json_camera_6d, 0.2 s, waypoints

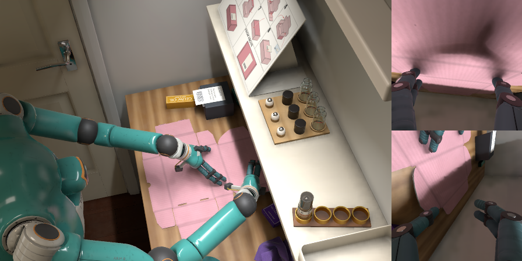R 201 152 1761, 26 -27 93, -1 -96 -28, 65, tips 0 -42 145, 12 40 146, -12 40 146. L 66 122 1904, 68 31 66, -29 -71 64, 126, tips 0 76 145, 12 -76 146, -12 -74 146. Base. Camera 1595, -6 -62 -79
{"right": {"position": [0.201, 0.152, 1.761], "rotation": [-0.967, -0.067, 0.247, -0.005, -0.959, -0.283], "gripper": 0.065, "thumb": [0.000, -0.042, 0.145], "index": [0.012, 0.040, 0.146], "middle": [-0.012, 0.040, 0.146]}, "left": {"position": [0.066, 0.122, 1.904], "rotation": [-0.670, 0.627, 0.398, -0.289, -0.714, 0.638], "gripper": 0.126, "thumb": [0.000, 0.076, 0.145], "index": [0.012, -0.076, 0.146], "middle": [-0.012, -0.074, 0.146]}, "base": [0.000, 0.000, 0.000]}

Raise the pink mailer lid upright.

{"right": {"position": [0.204, 0.165, 1.754], "rotation": [-0.961, -0.034, 0.273, -0.042, -0.962, -0.269], "gripper": 0.055, "thumb": [0.000, -0.034, 0.145], "index": [0.012, 0.035, 0.146], "middle": [-0.012, 0.035, 0.146]}, "left": {"position": [0.063, 0.120, 1.896], "rotation": [-0.690, 0.612, 0.387, -0.281, -0.719, 0.636], "gripper": 0.120, "thumb": [0.000, 0.066, 0.149], "index": [0.012, -0.073, 0.148], "middle": [-0.012, -0.073, 0.147]}, "base": [0.000, 0.000, 0.000]}
